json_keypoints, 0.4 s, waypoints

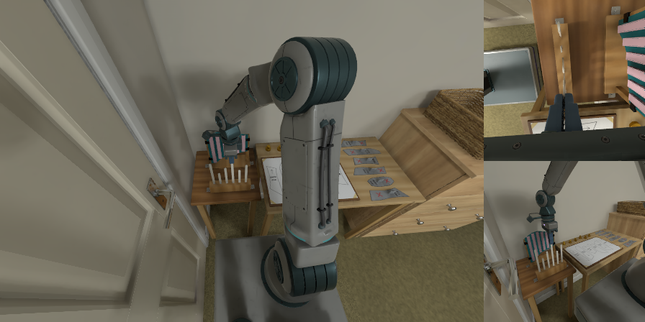R 479 150 196, 0 0 -100, 100 0 0, 2. Camera 0 144 783, 63 -5 -78, -8 -100 0
{"arm": {"points": [479.0, 150.8, 316.1, 468.3, 150.4, 196.1, 490.1, 150.3, 196.1]}}

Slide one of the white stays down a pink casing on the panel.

{"arm": {"points": [497.7, 156.8, 424.1, 488.3, 156.4, 304.1, 508.3, 156.3, 304.2]}}
